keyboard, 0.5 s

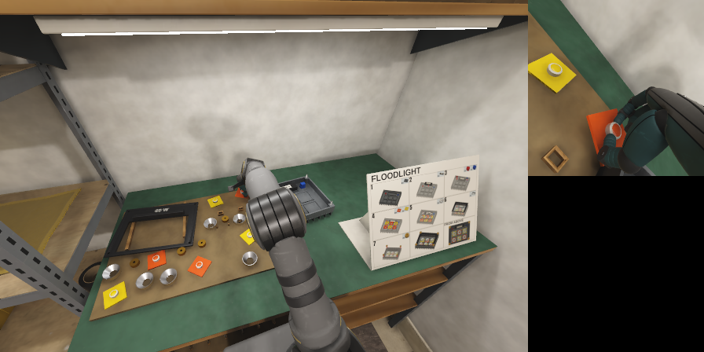R -84 566 609, 0 100 0, -38 0 93, 8, tips 15 24 90, 15 52 91, 5 37 58. Base. Camera 619, 0 62 79, 100 0 0

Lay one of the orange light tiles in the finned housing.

> d118 r14 s62 e27 x8 middle 0 0 -3
